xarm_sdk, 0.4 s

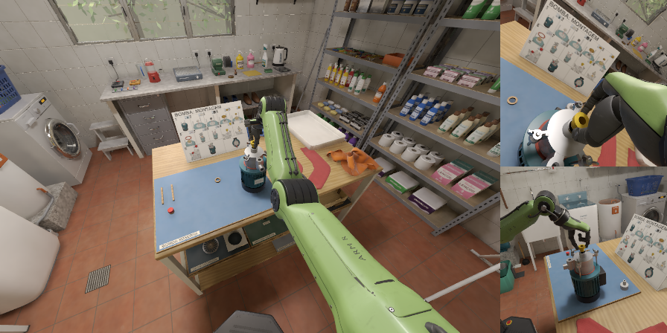R 721 62 291, 0 0 -100, 89 45 0, 13, tips 16 28 124, 15 67 125, 7 44 65, -10 42 57. Base. Head 7 44. Camera 131 10 723, 71 8 -70, 12 -99 0
arm.set_servo_cartesian([721.3, 62.0, 291.0, 179.9, -0.1, 117.0])
arm.set_gripper_position(114)
arm.move_thumb(15.7, 28.0, 124.1)
arm.move_index(15.4, 67.3, 125.1)
arm.move_middle(6.8, 44.4, 64.8)
arm.move_ring(-9.9, 42.2, 57.3)
base.move(0.0, 0.0, 0.0)
head.move(6.7, 44.3)

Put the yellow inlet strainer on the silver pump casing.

arm.set_servo_cartesian([720.5, 61.7, 276.2, 179.9, -0.1, 117.5])
arm.set_gripper_position(0)
arm.move_thumb(15.3, 34.7, 123.1)
arm.move_index(16.2, 61.3, 123.8)
arm.move_middle(6.8, 44.5, 64.8)
arm.move_ring(-9.9, 41.8, 57.7)
